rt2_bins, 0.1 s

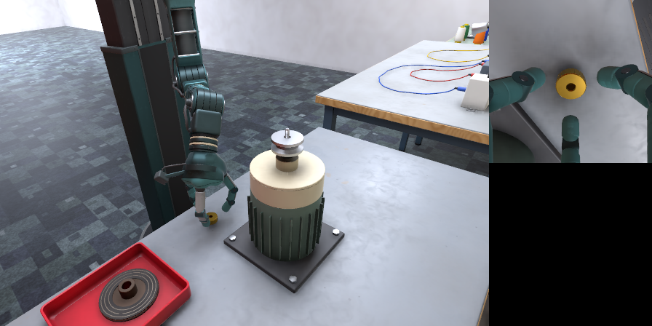R 375 -280 757, 0 0 -100, -44 90 0, 56, tips 0 -35 153, 32 18 152, -32 19 152. Base. Camera 774 -670 1224, -51 68 -53, 82 57 -5

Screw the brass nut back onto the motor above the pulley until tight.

0 128 128 124 128 128 128 173 128 129 128 127 127 128 129 127 128 128 128 128
